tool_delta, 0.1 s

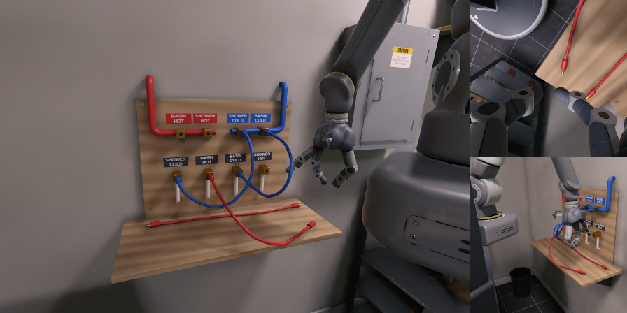R 300 242 681, 6 100 5, -77 1 64, 16, tips 0 -21 176, 30 124 157, 0 18 178, -30 124 157. Camera 435, 1 25 97, 100 -3 0

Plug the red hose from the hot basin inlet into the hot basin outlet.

R506524550502499500499t500500500i500500500m500500500r500500500
